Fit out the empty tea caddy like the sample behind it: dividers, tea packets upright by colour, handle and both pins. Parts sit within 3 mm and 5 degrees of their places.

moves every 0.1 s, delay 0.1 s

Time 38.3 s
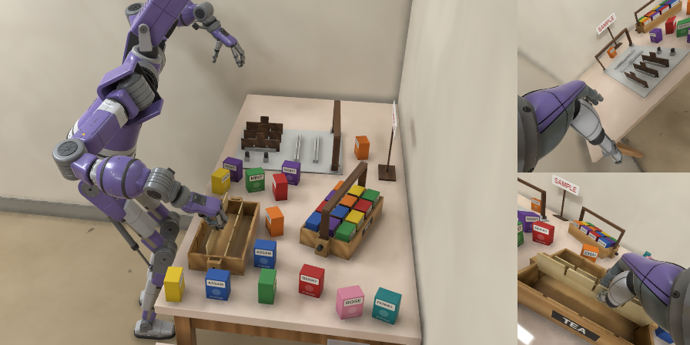C532 R471747573520596518598482489000t516541623i522555626m503554624r490540566e370704593 L470709800500600500407500536096t515512623i521394624m504394625r487393622e377671829

R500505500e501504501
R500505500e501504501
R500505500e500503501
R500505500
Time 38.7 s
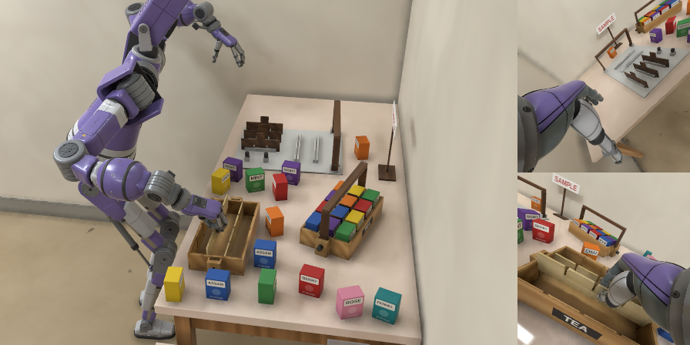C532 R471749573520596518598482489000t516541623i522555626m503554624r490540566e370705593 L470709800500600500407500536096t515512623i521394624m504394625r487393622e377671829

R500505500
R500505500
R500505500
R500505500
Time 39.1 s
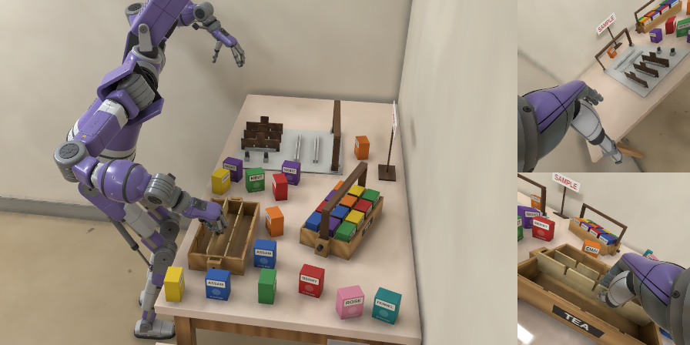C532 R471751573520596518598482489000t516541623i522555626m503554624r490540566e370706593 L470709800500600500407500536096t515512623i521394624m504394625r487393622e377671829

R500505500
R500505500
R500505500
R500504500
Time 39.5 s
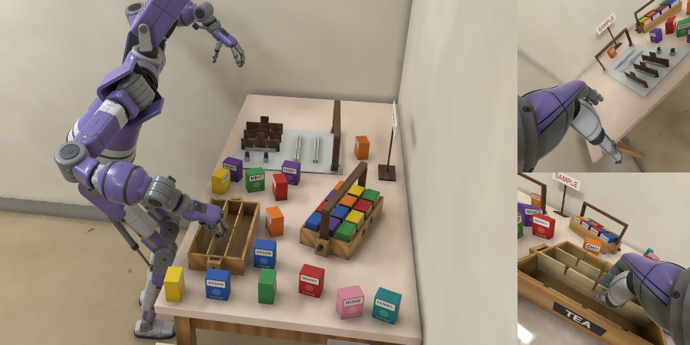C532 R471753573520596518598482489000t516541623i522555626m503554624r490540566e370706593 L470709800500600500407500536096t515512623i521394624m504394625r487393622e377671829

hold
hold
hold
R500499500t501508497i499493497m500500501
Rt499500500i500499500m500499500
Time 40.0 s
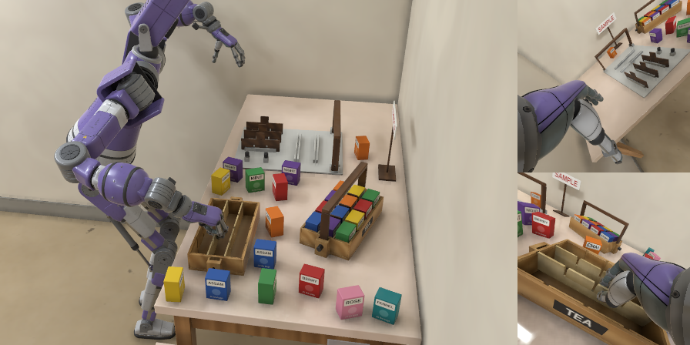C532 R471754573520596518598482489000t516541623i522555626m503554624r490540566e371706593 L470709800500600500407500536096t515512623i521394624m504394625r487393622e377671829

R500499500t500499500i500501500m500501500
R500497500t500498500i500501500m500501499
R500488500t500498499i500502499m500502499
R500479501t500498500i500503500m499503500
